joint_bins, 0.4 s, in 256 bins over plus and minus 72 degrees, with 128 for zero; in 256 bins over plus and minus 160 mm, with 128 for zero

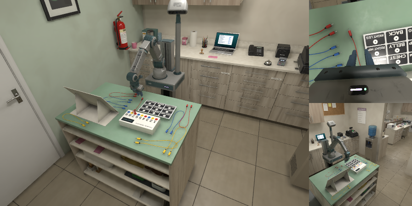R joints -13 35 -13 97 9 70 -2, 515 34 126, -34 1 -94, 4 100 0, 25. Torso joints 570. Base. Camera 1626 830 996, -70 -41 -58, -47 88 -6

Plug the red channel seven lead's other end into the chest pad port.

134 150 130 123 121 145 117 57 128 128 128 128
